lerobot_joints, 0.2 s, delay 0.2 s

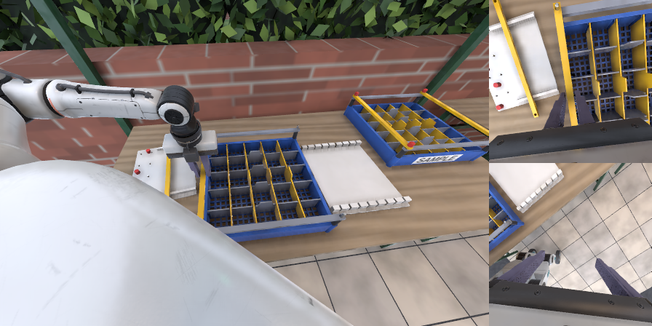R joints 93 77 -64 116 -76 115 47, 350 -370 296, 0 1 -100, -8 -100 -1, 128. L joints 92 81 -100 134 78 -84 -87, 333 334 116, 8 6 -99, 64 -77 0, 23. Torso joints 387. Base. Head 33 50. Camera 134 42 552, 54 35 -77, 54 -84 0
{"right_j1.pos": 92.6, "right_j2.pos": 76.9, "right_j3.pos": -64.2, "right_j4.pos": 116.0, "right_j5.pos": -75.8, "right_j6.pos": 114.7, "right_j7.pos": 47.2, "right_grip.pos": 100, "left_j1.pos": 91.6, "left_j2.pos": 81.3, "left_j3.pos": -100.3, "left_j4.pos": 133.9, "left_j5.pos": 78.3, "left_j6.pos": -83.5, "left_j7.pos": -86.8, "left_grip.pos": 18, "t1.pos": 386.8, "forward.pos": 0.0, "left.pos": 0.0, "turn_left.pos": 0.0, "pan.pos": 32.9, "tilt.pos": 49.9}

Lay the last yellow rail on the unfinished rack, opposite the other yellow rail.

{"right_j1.pos": 92.6, "right_j2.pos": 77.0, "right_j3.pos": -64.2, "right_j4.pos": 116.0, "right_j5.pos": -75.8, "right_j6.pos": 114.7, "right_j7.pos": 47.2, "right_grip.pos": 100, "left_j1.pos": 92.0, "left_j2.pos": 81.5, "left_j3.pos": -99.8, "left_j4.pos": 134.1, "left_j5.pos": 78.9, "left_j6.pos": -84.1, "left_j7.pos": -86.9, "left_grip.pos": 23, "t1.pos": 386.8, "forward.pos": 0.0, "left.pos": 0.0, "turn_left.pos": 0.0, "pan.pos": 32.9, "tilt.pos": 50.0}
